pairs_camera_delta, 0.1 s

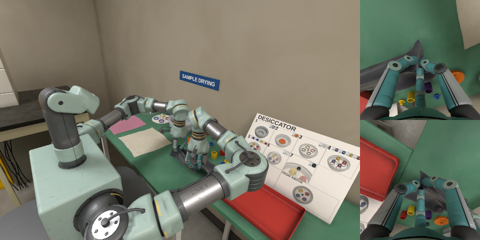R 80 209 791, 1 92 39, -65 -29 70, 4, tips 0 -2 147, 11 8 142, -11 9 148. L -14 153 959, -7 87 48, -65 -41 64, 4, tips 0 5 148, 11 -6 148, -11 -6 147. Base. Camera 616, 3 -90 -44

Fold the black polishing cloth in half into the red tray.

R: position x=-14 y=+20 z=-4 rotation rx=-1.0 ry=+0.2 rz=-0.6 grip=+1 thumb thumb_x=+0 thumb_y=+13 thumb_z=-8 index index_x=-2 index_y=-2 index_z=-1 middle middle_x=+18 middle_y=-12 middle_z=-10 | L: position x=-10 y=+14 z=-3 rotation rx=+0.4 ry=-0.4 rz=+0.8 grip=-4 thumb thumb_x=+0 thumb_y=-15 thumb_z=-8 index index_x=-16 index_y=+9 index_z=-10 middle middle_x=+16 middle_y=+9 middle_z=-9 | base forward=+0 left=+0 turn_left=+0.0
